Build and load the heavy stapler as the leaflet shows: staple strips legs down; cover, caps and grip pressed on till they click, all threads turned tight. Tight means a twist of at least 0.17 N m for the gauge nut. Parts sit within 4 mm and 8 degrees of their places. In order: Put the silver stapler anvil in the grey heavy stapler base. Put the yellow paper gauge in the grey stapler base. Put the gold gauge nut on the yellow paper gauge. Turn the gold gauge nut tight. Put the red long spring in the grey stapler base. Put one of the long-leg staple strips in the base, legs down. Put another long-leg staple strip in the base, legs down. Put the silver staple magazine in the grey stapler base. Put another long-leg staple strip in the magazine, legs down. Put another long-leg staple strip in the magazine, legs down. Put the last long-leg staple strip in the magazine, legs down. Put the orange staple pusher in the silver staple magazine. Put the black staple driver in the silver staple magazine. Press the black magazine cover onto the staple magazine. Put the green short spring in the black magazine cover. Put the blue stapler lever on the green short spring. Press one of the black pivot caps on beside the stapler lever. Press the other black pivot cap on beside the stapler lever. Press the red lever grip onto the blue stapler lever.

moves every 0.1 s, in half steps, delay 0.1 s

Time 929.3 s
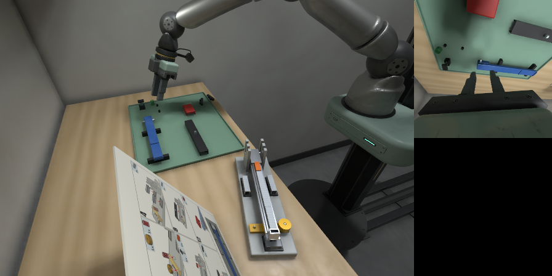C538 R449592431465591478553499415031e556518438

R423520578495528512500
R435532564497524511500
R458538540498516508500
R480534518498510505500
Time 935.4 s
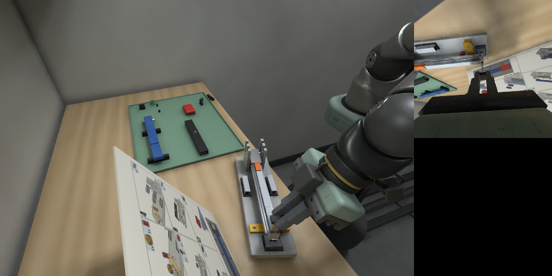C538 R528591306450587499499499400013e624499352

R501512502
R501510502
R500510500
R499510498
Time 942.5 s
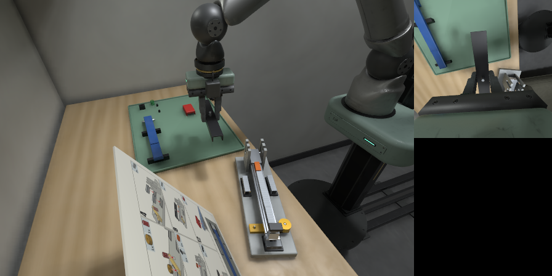C538 R502584376500600500599500517026e579490406

R559500405500510500500
R559500405500512500500
R559500405500512500500
R561500405499510498500
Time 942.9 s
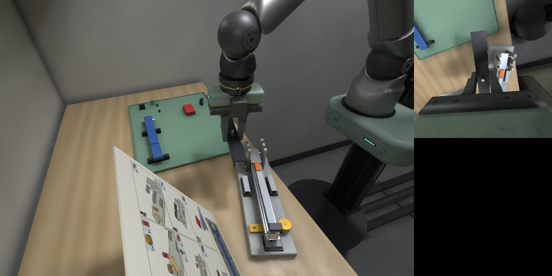C538 R515584355499600500600501508026e585487397

R560508406499510498500
R554520412500510500500
R540542436500508500500
R521560465500506500500
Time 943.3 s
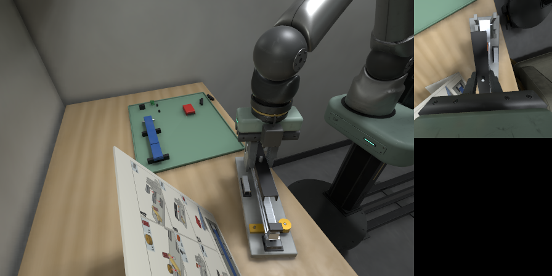C538 R527587335500600500600500501026e589488388

R508554486
R502538496
R500518500
hold
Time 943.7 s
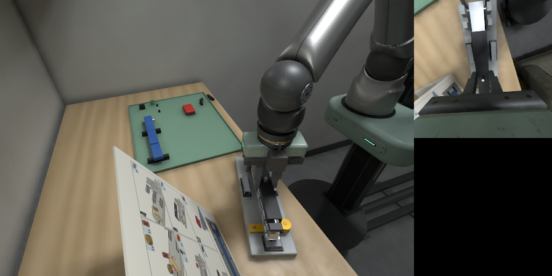C538 R529598332500600500600500499026e587492383

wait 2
R502502499
R502506495
R501508493
R500508496
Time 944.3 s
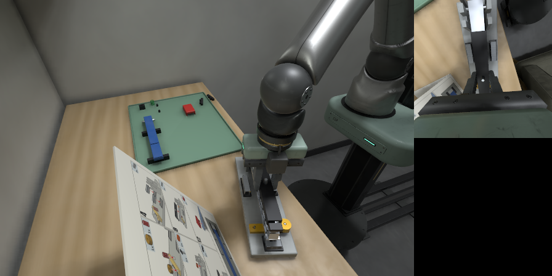C538 R529599331500600500600500499026e587493383

R500508500
R500510500
R500510500
R500510500
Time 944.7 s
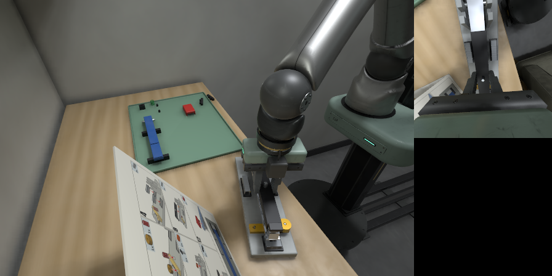C538 R529601331500600500600500499026e586494382

R500510500
R500512500
R500516500
R500522500
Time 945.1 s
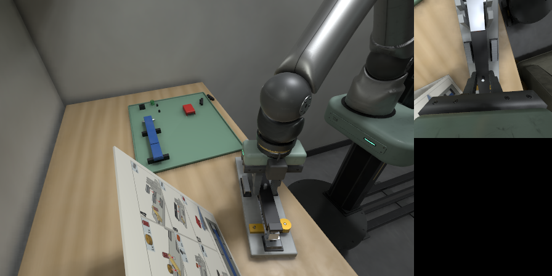C538 R529601331499600500600501499026e586494382

R500526500
R501530502
R499502498500500500500
R500502500501500497500
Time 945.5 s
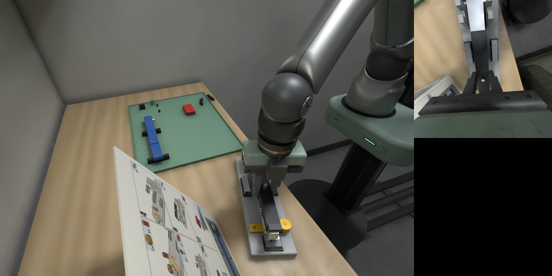C538 R529602331498600500600502499026e586494381

hold
hold
hold
hold
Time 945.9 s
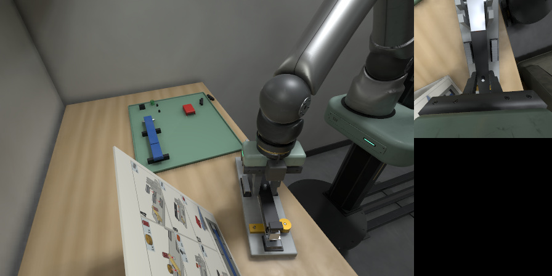C538 R529602331500600500600500499026e585494381

hold
hold
R500502500
R501506502
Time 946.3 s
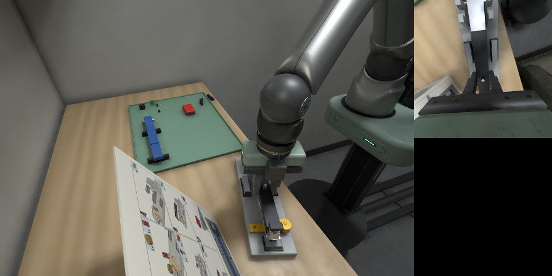C538 R529602331500600500600500499026e585494381

R501510502
R500512500
R500516500500500500500
R500520500
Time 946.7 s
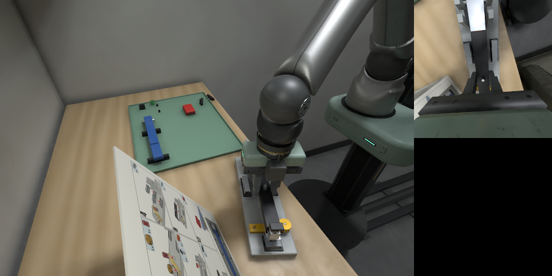C538 R529602331500600500600500499026e585494381

R500524500
R500526500
R501530502
R501534502
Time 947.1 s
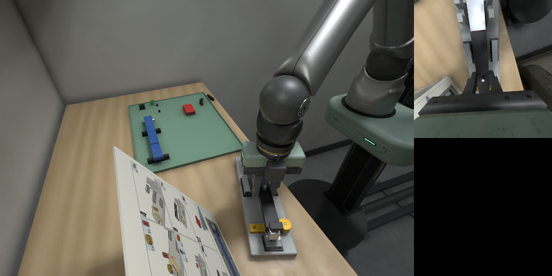C538 R529603331500600500600500499026e585495381

R501538502
R501544502
R500502500
hold
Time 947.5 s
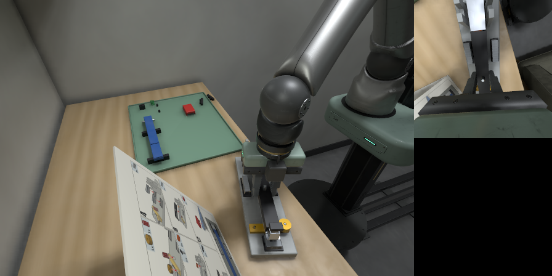C538 R529603331499600499600501499027e585495381

R500502500
hold
hold
hold
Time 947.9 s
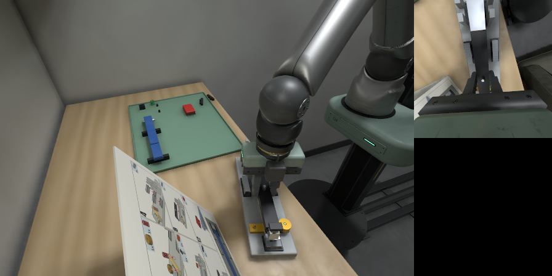C538 R529603331499600499600501499026e585495382

hold
hold
hold
R503502501502498499500
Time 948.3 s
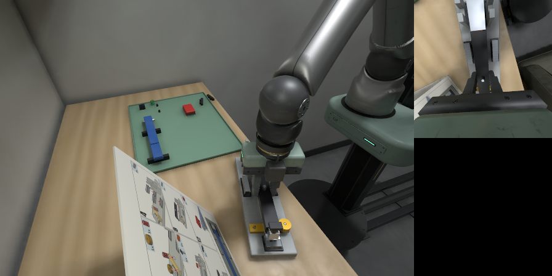C538 R529603331499600499600501499026e585494382

R505502502502496499510
R505502502502496499508
hold
hold
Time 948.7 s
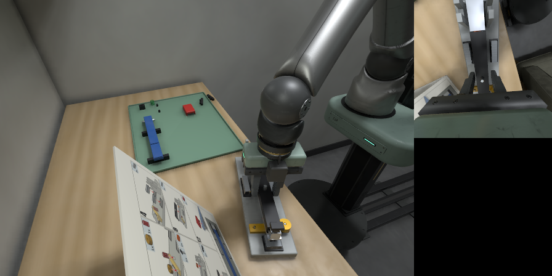C538 R529603331500600500600500501035e585494382

hold
hold
hold
hold
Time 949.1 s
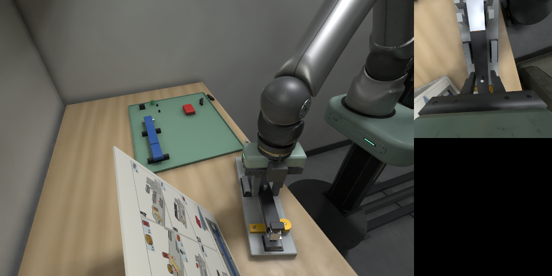C538 R529603331500600500600500501034e585494382

hold
hold
R500470500
R496444505500504500500
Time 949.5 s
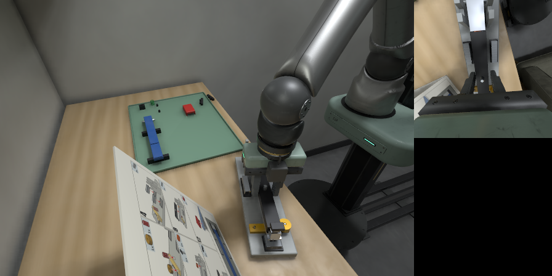C538 R529603331500600500600500501034e585494382

R476450534497516499500
R452478569496532500500
R438496588494540501500
R437504591492542502500
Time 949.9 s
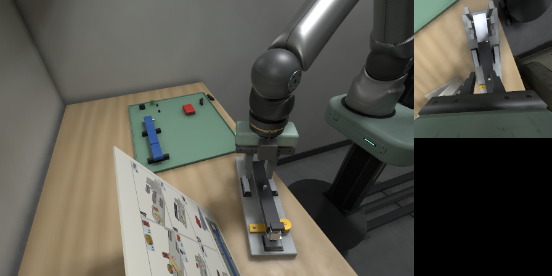C538 R524594339500600498599500488034e586490387

R433510593492544502500
R434510595494544501500
R433510593495542503500
R433510593495542503500
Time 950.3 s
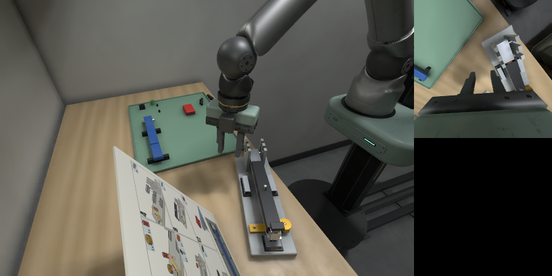C538 R510596359497600494590500457034e582490396

R433510596495544503500
R433508593494544506500
R433510593495544507500
R434508595497544506500
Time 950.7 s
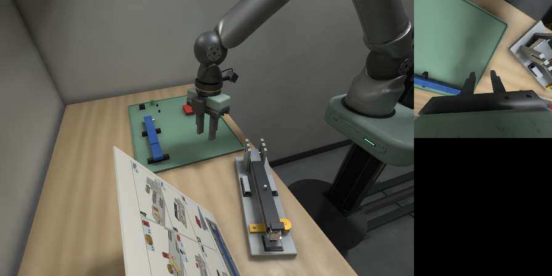C538 R495598380492599491571500429034e576493403

R433510596496544505500
R433510596497544506500
R433510596497544506500
R433508596499544507500
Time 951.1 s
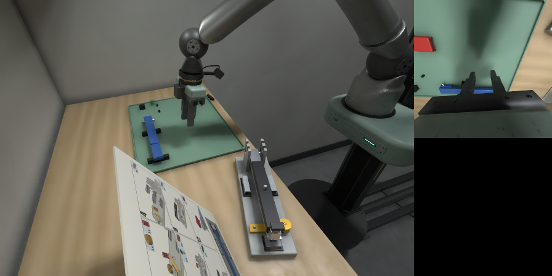C538 R480600401484598492543500410034e569499409

R433510596499544507500
R433510593498544508500
R431510597499544507500
R431510597500544509500
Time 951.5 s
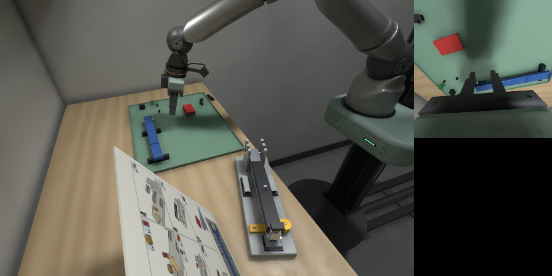C538 R465602422478597497510500401034e561508415

R433510596500544509500
R434508595502544508500
R438512586501540506500
R447514574501534506500
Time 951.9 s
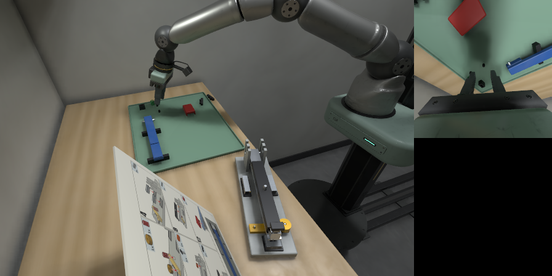C538 R449604446473596508473500404034e549529424

R463512553503524505500
R479512528502512503500
R490506510
R496502505500502500500
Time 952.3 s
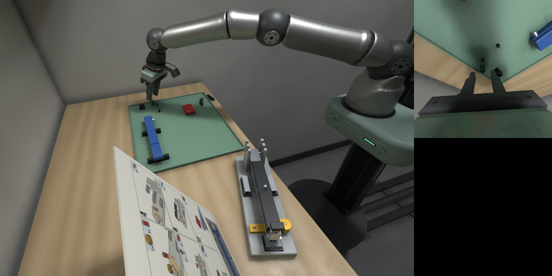C538 R442607456472595513459500409034e546540429

hold
hold
hold
hold
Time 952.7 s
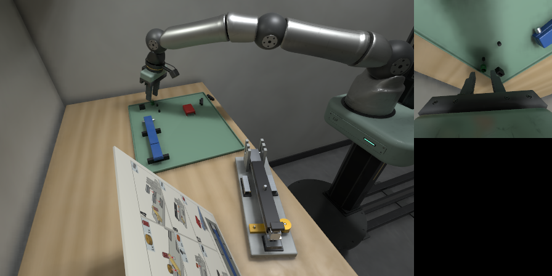C538 R442607456473595513458500409034e546542430

R499516498
R499532498
R499532498
R500522500
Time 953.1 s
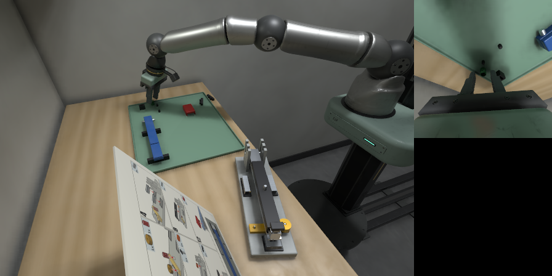C538 R441611456473595513458500409034e545543430

R500512500
hold
hold
R500500500501500502477
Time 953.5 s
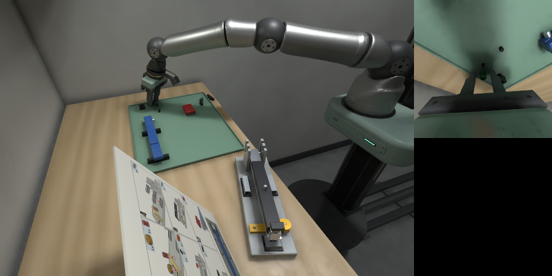C538 R441613456472595513458500409034e545544429

hold
hold
hold
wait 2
R500486500
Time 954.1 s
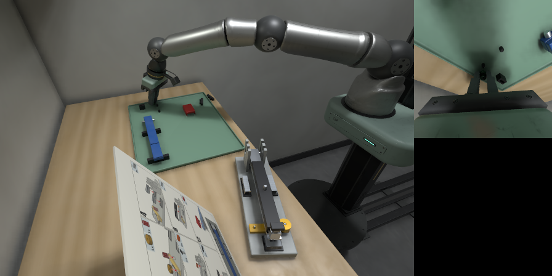C538 R441613456472595513458500409015e545543429

R502470496
R519464473500498500500
R539468443e524406438
R557474417500496500500e536398422
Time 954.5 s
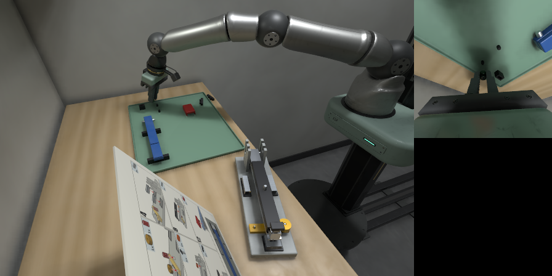C538 R443609454472595513458500409015e547537426

R565484408
R570488405499496498500
R569488403499496498500
R567488404501496497500
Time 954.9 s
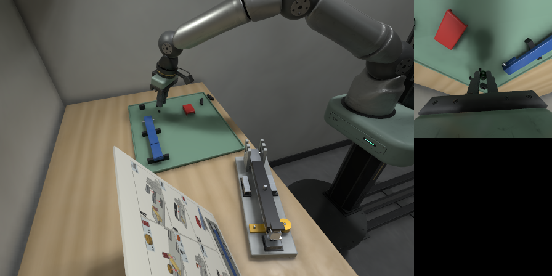C538 R456604434471595512461500408015e556516410

R567488404502496499500
R567488404500496500500
R567488404499496498500
R569488403499496498500
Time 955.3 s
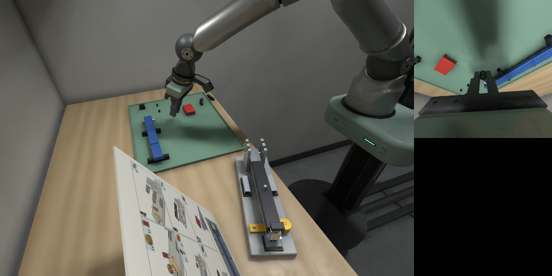C538 R471601413470595511464500407015e568503397

R569488403
R567488404500496500500
R566488405
R567488404502496499500
